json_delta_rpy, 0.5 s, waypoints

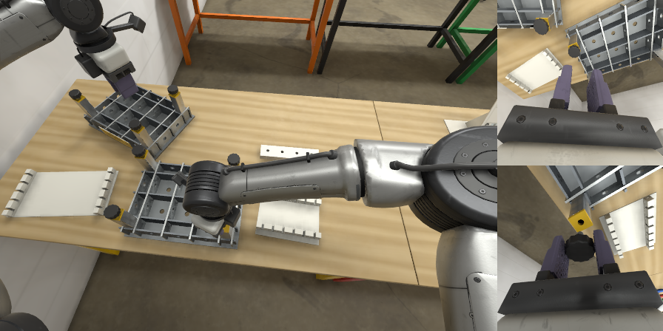R 325 141 208, 0 0 -100, 100 -6 0, 37. L 484 450 362, 0 0 -100, -30 -95 0, 24. Base. Head 23 60. Camera 221 26 705, 46 19 -87, 39 -92 0

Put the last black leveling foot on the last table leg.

{"right": {"position": {"x": 1.3, "y": -0.8, "z": -22.3}, "rotation": {"roll": 0.0, "pitch": 0.0, "yaw": -0.1}, "grip": 0.00}, "left": {"position": {"x": -0.1, "y": 0.1, "z": 0.1}}, "base": {"forward": 0.0, "left": -0.1, "turn_left": 0.0}}
